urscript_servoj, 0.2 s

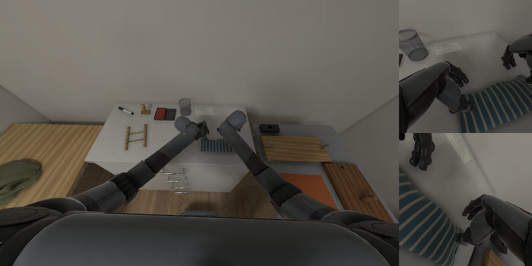R joints 19 14 -29 82 -3 -78 26, 578 -195 910, -23 -30 -93, 97 0 -24, 46, tips 17 15 124, 26 78 124, 6 78 124, -13 40 67. L joints 22 13 -40 81 27 -54 55, 573 -25 905, -22 -52 -83, -97 0 25, 46, tips 17 -16 124, 26 -78 124, 6 -78 125, -13 -40 67. Torso joints 832. Base. Head 2 55. Camera 123 2 1576, 57 2 -82, 3 -100 0
servoj([0.3330, 0.2505, -0.5131, 1.4286, -0.0579, -1.3643, 0.4520]) # right
rq_move(133) # right
set_thumb([0.017, 0.015, 0.124]) # right
set_index([0.026, 0.078, 0.124]) # right
set_middle([0.006, 0.078, 0.124]) # right
set_ring([-0.013, 0.040, 0.067]) # right
servoj([0.3903, 0.2272, -0.6925, 1.4085, 0.4653, -0.9379, 0.9586]) # left
rq_move(133) # left
set_thumb([0.017, -0.016, 0.124]) # left
set_index([0.026, -0.078, 0.124]) # left
set_middle([0.006, -0.078, 0.125]) # left
set_ring([-0.013, -0.040, 0.067]) # left
set_torso([0.832])
set_base([0.000, 0.000, 0.0000])
set_head([0.0324, 0.9589])

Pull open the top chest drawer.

servoj([0.2878, 0.2720, -0.4943, 1.5088, -0.0732, -1.3288, 0.4608]) # right
set_index([0.026, 0.079, 0.125]) # right
set_middle([0.006, 0.078, 0.125]) # right
set_ring([-0.013, 0.041, 0.066]) # right
servoj([0.3663, 0.2438, -0.7076, 1.4708, 0.3707, -0.9375, 0.9803]) # left
set_thumb([0.017, -0.015, 0.124]) # left
set_index([0.027, -0.078, 0.124]) # left
